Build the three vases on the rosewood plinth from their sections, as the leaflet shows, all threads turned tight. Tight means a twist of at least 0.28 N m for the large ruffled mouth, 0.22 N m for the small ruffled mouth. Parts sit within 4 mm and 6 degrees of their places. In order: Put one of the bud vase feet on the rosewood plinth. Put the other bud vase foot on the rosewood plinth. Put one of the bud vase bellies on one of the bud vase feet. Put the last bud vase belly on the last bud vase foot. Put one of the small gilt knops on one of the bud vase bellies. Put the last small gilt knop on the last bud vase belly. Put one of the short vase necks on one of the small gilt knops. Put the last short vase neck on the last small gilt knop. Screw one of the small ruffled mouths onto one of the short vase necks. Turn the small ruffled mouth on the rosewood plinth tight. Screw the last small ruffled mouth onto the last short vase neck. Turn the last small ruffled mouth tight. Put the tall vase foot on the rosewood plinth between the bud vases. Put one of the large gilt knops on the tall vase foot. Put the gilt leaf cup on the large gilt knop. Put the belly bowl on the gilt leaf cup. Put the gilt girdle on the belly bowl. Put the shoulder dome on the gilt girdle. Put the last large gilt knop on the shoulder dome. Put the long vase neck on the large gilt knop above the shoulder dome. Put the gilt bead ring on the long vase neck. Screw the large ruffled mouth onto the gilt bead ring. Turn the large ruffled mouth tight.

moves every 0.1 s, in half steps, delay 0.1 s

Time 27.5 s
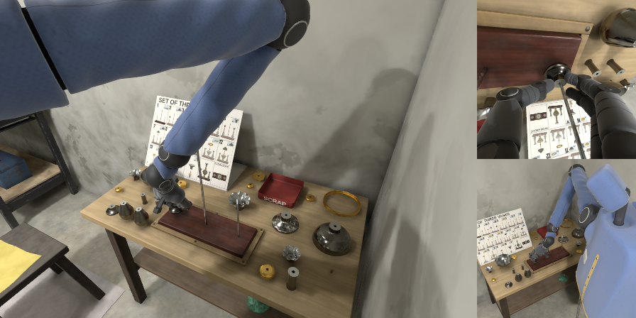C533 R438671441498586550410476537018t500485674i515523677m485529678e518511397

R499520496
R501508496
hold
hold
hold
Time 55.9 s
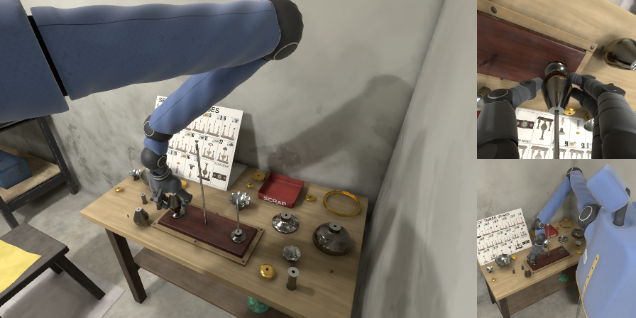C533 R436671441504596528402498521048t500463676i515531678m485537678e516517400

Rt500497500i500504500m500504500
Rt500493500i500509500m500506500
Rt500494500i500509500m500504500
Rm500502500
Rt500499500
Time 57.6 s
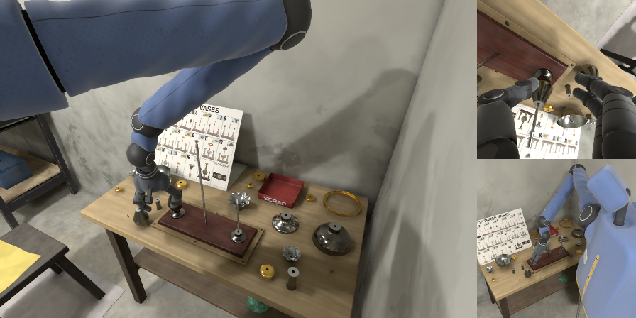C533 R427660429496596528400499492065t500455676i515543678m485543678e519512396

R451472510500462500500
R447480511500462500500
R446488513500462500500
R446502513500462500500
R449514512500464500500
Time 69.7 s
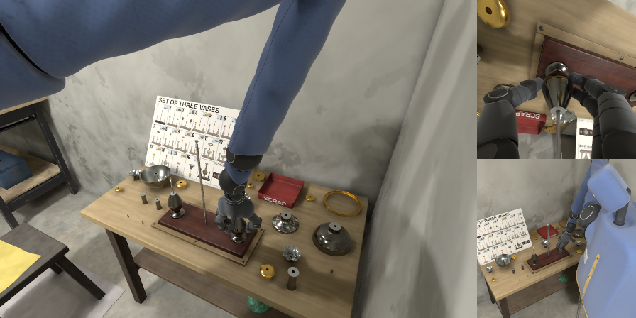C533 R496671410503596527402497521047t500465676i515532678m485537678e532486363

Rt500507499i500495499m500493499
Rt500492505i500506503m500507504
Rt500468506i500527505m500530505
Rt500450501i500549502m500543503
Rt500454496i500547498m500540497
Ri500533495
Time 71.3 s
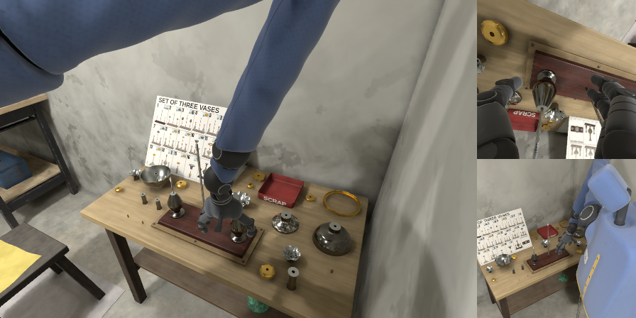C533 R485663402503596527402497521123t500425677i515571678m485570678e532482360

R396472530494502501500t500507500i500488500m500488500e494528540
R397472535494502501500t500507500i500488500m500488500e490534551
R398474539494502501500t500508500i500488500m500488500e487544558
R398474539494502501500t500509500i500488499m500488499e484550562
R396476540494502501500t500509499i500488493m500488493e480558570
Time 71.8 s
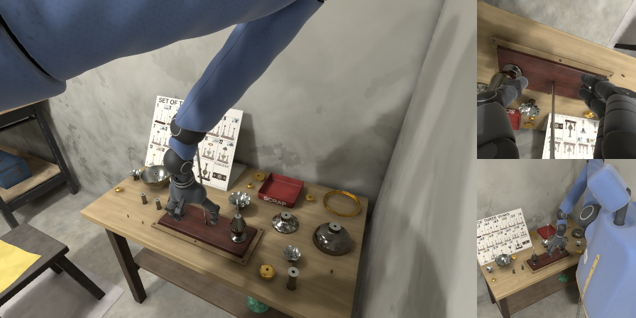C533 R461657409502597523403497523097t500434677i515554678m485554678e530489370

R400478541494502501500t500510500i500488488m500488488e479564568
R399480543494500501500t500510500i500487484m500487484
R399484547494500501500t500510499i500489488m500489488
R400490551494502501500t500512492i500489494m500490494
R405496554494502499500t500512486i500497498m500498498
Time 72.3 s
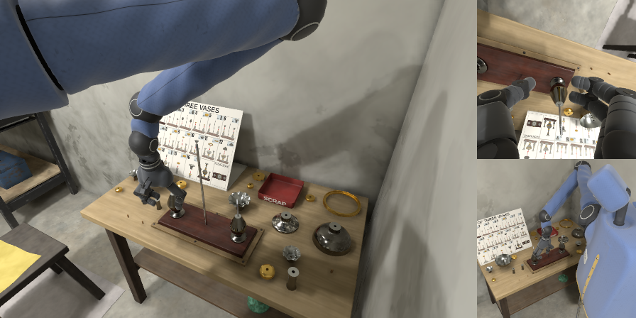C533 R432652422501599517403496524059t500451676i515532661m485532661e523506389

R408502558494502499500t500512484i500496500m500496500
R409506562494502501500t500511489m500497500
R413510563496502501500t500508495
R415516564496502501500t500507499
R418522568496502501500t500495504i500498499m500498499
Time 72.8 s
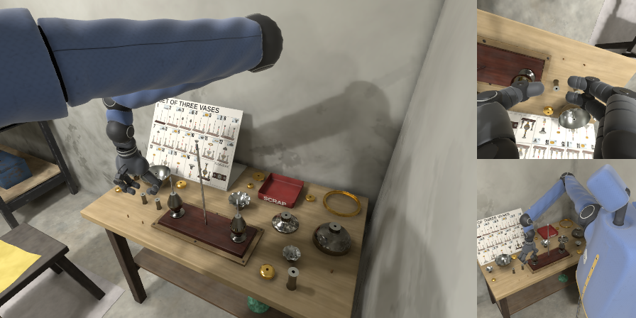C533 R408653439500599512404497526036t500469659i515527660m485527660e508526410

R421526571496502501500t500494502i500499500m500499500
R427528572496502501500t500502499e433548553
R427530574496500501500m500501500e431542551
R427530574496500503500t500506498
R427530572496502503500
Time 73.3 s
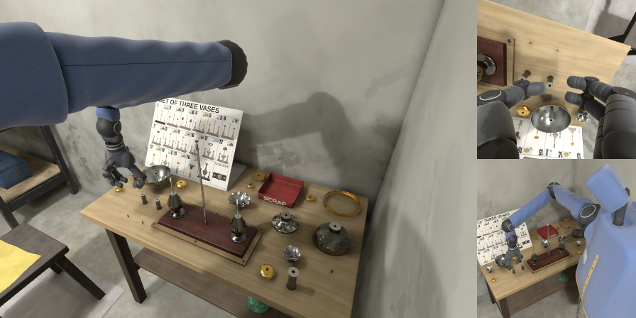C533 R388662459499600506404497528033t500470659i515526660m485526660e489541425

R429530572496502503500
R429530572498502500500
R431532571498502500500
R434534565
R444538554500500502500e432528526
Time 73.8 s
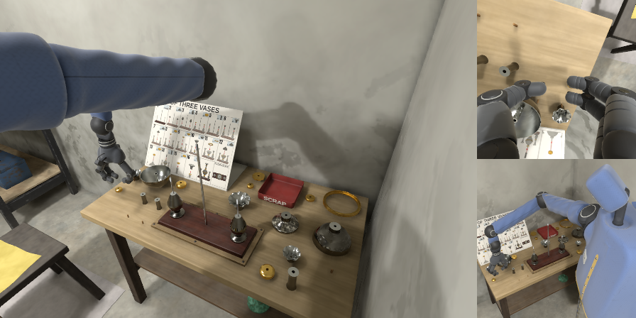C533 R369671479498600501405497530032t500471659i515526660m485527660e468553436

R461542539e448526517
R476542523e465526507
R489534508
R498520500
R501510496
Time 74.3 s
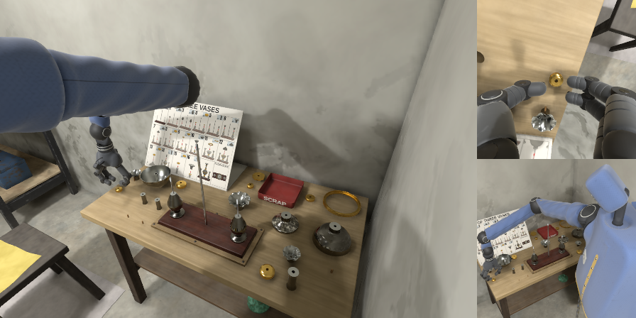C533 R361682487497600501405497530032t500471659i515526660m485527660e456560440

hold
R500498498
hold
R500498498
hold
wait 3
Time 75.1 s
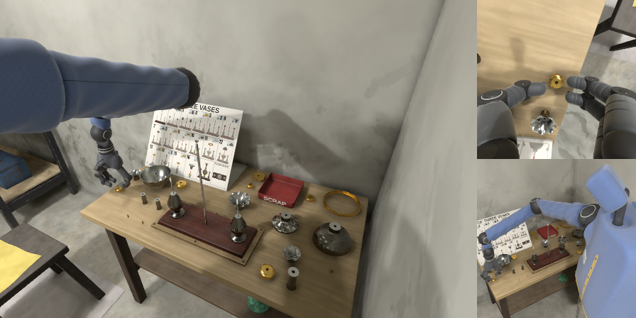C533 R361683487497600501405496530032t500471659i515526660m485527660e456561440

hold
R501496496
hold
R501494496
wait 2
R498508498
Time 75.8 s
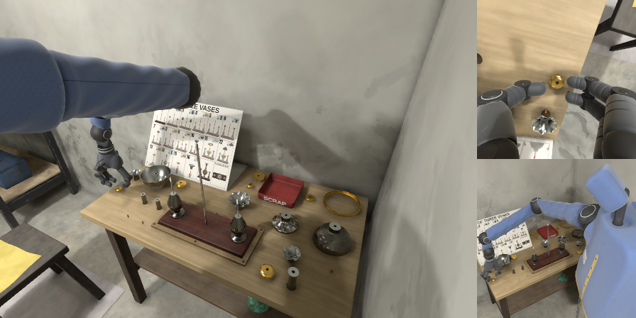C533 R362683486497600502405496530032t500471659i515526660m485527660e456560440

R498520498
R498528498
R500528498
R502524498
R502514498
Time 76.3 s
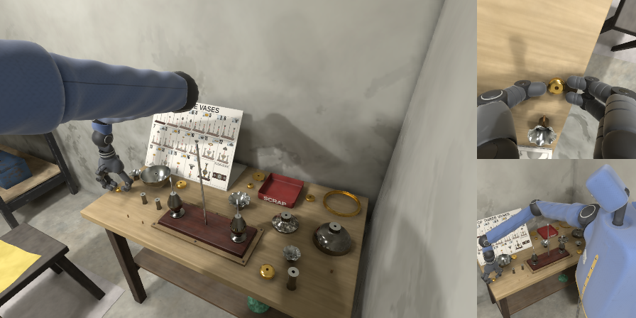C533 R361689486497600501405497530032t500471659i515526660m485527660e454563440

R500504498
hold
R500498498
hold
hold
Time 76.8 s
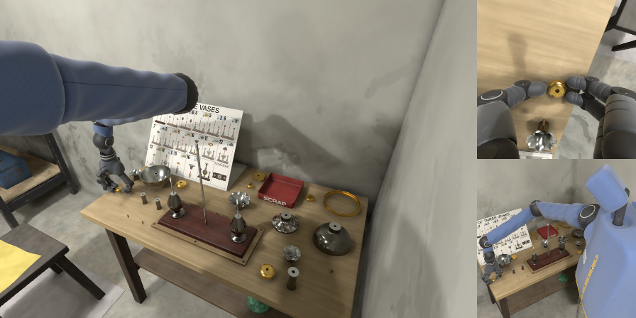C533 R361691486497600501405497530032t500471659i515526660m485527660e454564440

hold
Rt500504500i500495500m500495500
hold
Rt500504500i500495500m500495500
Rt500503500i500495500m500495500
Rt500503500i500495500m500495500
Rt500503500i500495500m500495500
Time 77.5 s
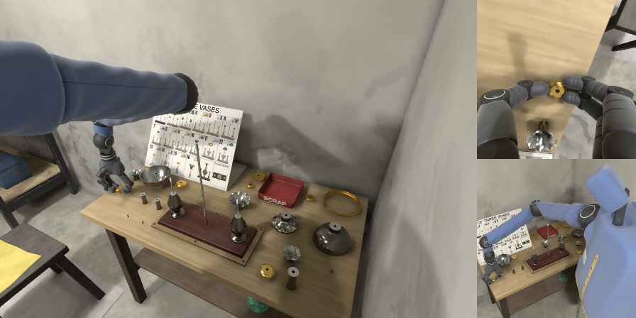C533 R361691486497600501405496530023t500476659i515521660m485521660e454564440

Rt500499500i500499500m500499500
Rt500502498i500498498m500498498
Rt500505497i500497498m500496498
Rt500507496i500496497m500495497
Rt500506497
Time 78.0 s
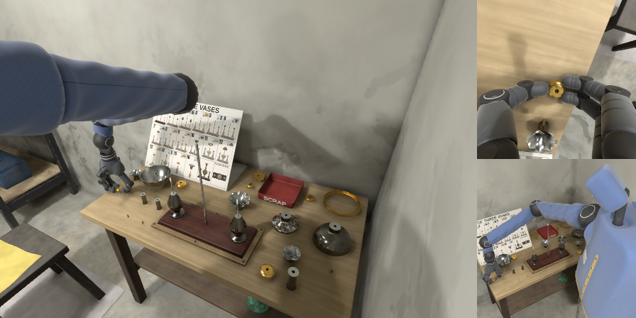C533 R361691486497600501405497530020t500476659i515518660m485519660e454564440

Rt500506498i500495498m500494498
hold
hold
R500494498
R500490498
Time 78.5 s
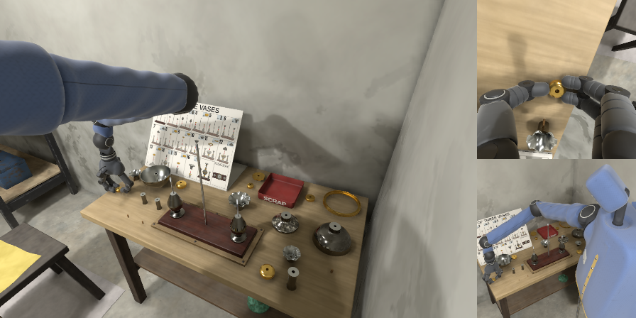C533 R361691486497600501405496530018t500477658i515517660m485519660e454564440

R500484498
R499476496
R503462495
R509448492
R533438481500502500500
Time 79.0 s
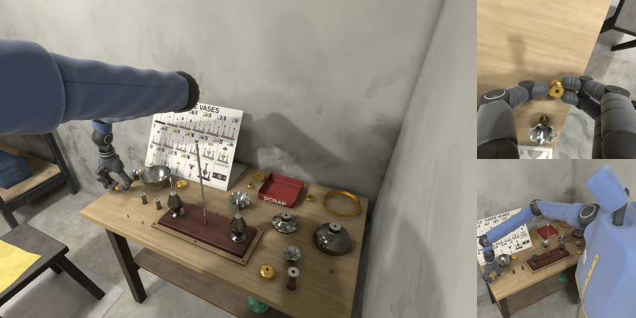C533 R362686486497600502405496530018t500477658i515517660m485519660e455562440

R555434468
R575434458500502500500e579450476
R582438453500504500500
R588438451
R588438451500504500500
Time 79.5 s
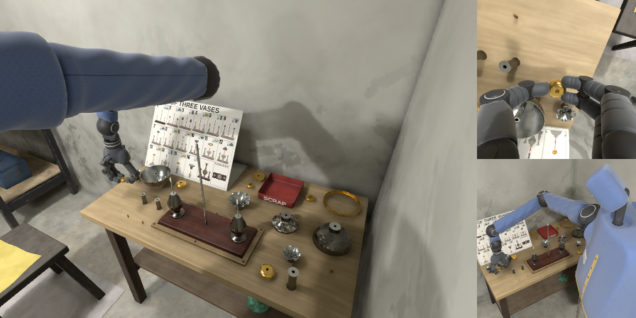C533 R377670478497600503405496532018t500477658i515517660m485519660e473551434

R588438451
R586438452498502500500
R586438452498504500500
R586438452500504502500
R588438451
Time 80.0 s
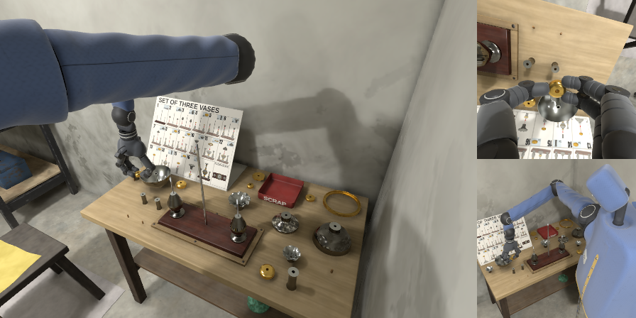C533 R400655466496600504406495534018t500477658i515517660m485519660e496535421

R588438451500502500500
R586438452500504500500
R586440454498504500500
R581444455498502500500e559436420
R573452458500502500500
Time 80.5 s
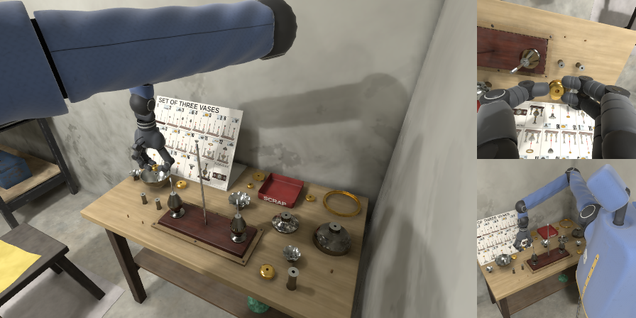C533 R421641455496600506407494537018t500477658i515517660m485519660e516516401

R560472465
R547492472
R527506484498500500500
R511512494
R500508498
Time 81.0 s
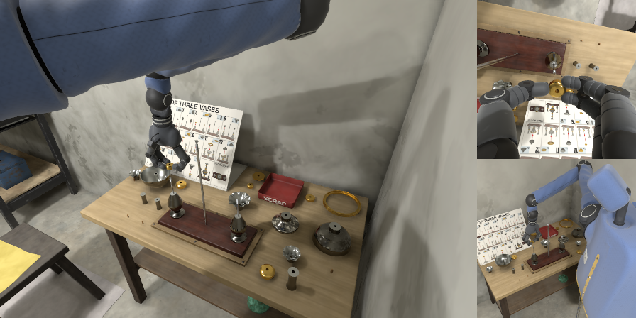C533 R437634446495600505408494538018t500477658i515517660m485519660e524505387

R498502498
hold
hold
hold
Ri500496499m500494497
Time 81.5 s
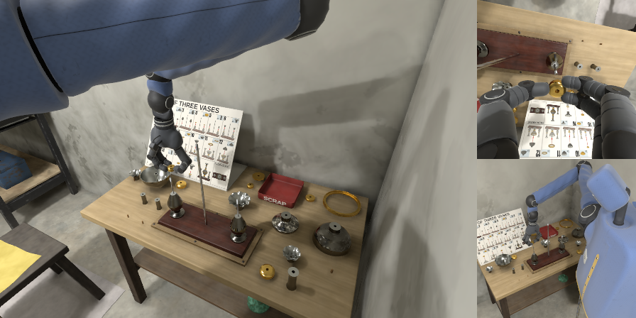C533 R438635446495600505408494538018t500477658i515517660m485519660e524505387

hold
hold
R495504487502500498500
R491510477
R491514477501500496500
